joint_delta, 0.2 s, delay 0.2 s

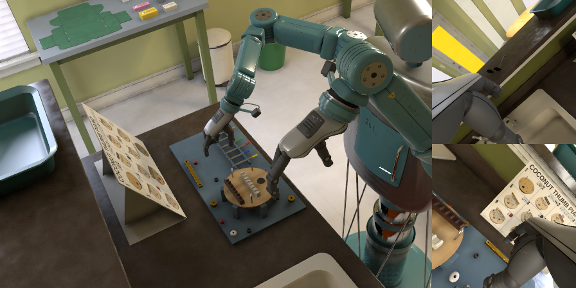R joints 107 64 -108 116 58 -60 62, 512 -293 131, 2 0 -100, 100 0 2, 48, tips 15 5 125, 15 92 126, 6 44 74. L joints 126 20 -56 46 63 -108 20, 563 240 525, 0 0 -100, -100 0 0, 96, tips 15 12 123, 21 -106 124, 4 -106 125. Torso joints 356. Base. Camera 876 701 1137, -25 -69 -68, -89 44 -13

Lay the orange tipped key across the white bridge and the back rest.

R493636508464570563307476t500517500i500483500m500500500 L501499500498500500499500 B500500500
